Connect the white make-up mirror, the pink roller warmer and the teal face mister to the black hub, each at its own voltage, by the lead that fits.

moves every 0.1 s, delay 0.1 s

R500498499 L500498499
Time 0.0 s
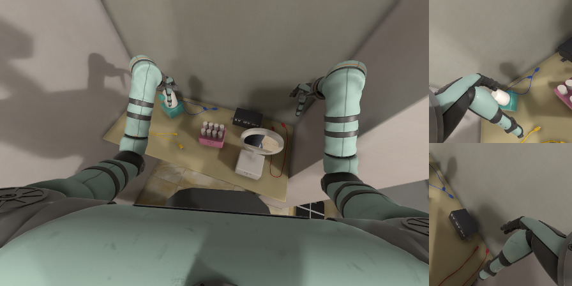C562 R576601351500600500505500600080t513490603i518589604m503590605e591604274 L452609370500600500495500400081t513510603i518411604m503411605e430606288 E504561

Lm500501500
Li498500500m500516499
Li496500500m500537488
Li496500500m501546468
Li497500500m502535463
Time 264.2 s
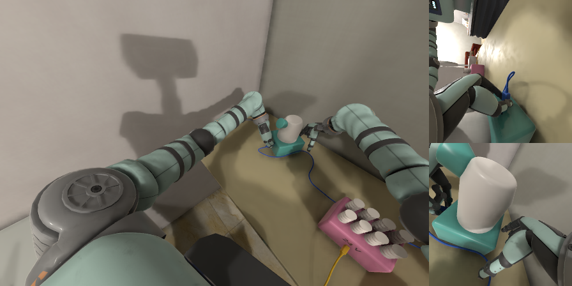C549 R585619351478597486507516599058t513491604i513587604m506537562e582565262 L551625355550586507494495600002t521469603i513447605m506462553e480582323 E535542

Lt501485494i503517494
Lt499500500i500501500
Lt500501500i500499500
Lt500501500i500499500
Lt501501500i500499500
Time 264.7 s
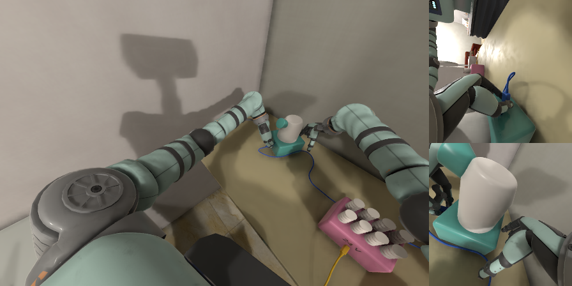C549 R585619351478597486507516599058t513491604i513587604m506537562e582565262 L551625355550586507494495600005t520471604i512445606m506462553e480582323 E535542

Lt501502500i500498500
Lt497510500i500493499m500501504
Lt494510501i500493500m500502506
Lt494507501i500496500m500502506
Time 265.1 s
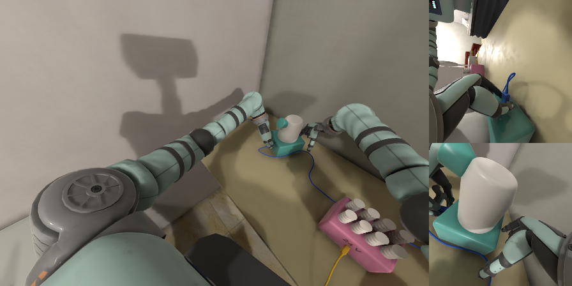C549 R584619351478597486507516599058t513491604i513587604m506537562e582565262 L551625355550586507493495600013t519477604i512441605m506463555e480582323 E535542

Lt495503500i500501500m500500505
Lt497501500i500502500m500499504
Li500501500
hold
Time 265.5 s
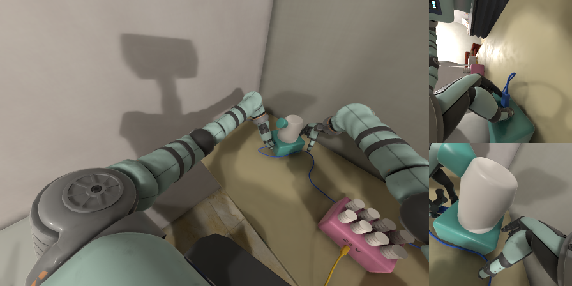C549 R584619351478597486507516599058t513491604i513587604m506537562e582565262 L551625355550586507493495600018t514481604i512439605m506464561e480582323 E535542

hold
L499497498
L499495499
L497491498500499499500
L496485497
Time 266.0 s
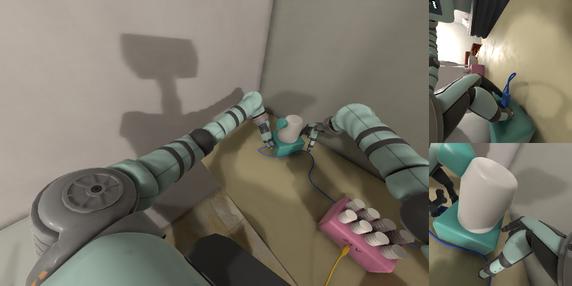C549 R584619351478597486507516599058t513491604i513587604m506537562e582565262 L551625355550586507493495600018t513482604i512439605m506463562e480582323 E535542

L494483496499497496500
L493484495498493492500
L493486495498493491500
L495490496498495493500
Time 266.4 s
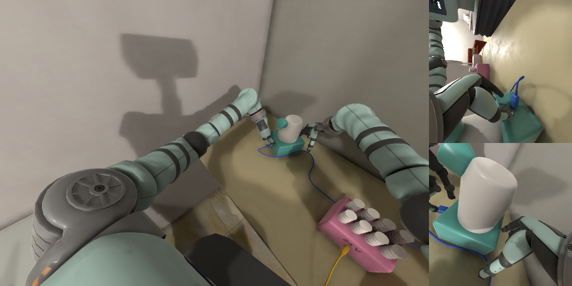C549 R584619351478597486507516599058t513491604i513587604m506537562e582565262 L549618354556582510486498599018t513482604i512439605m506463562e470588323 E535542

L497494497499497496500
L499497498
L500498498500500499500
hold
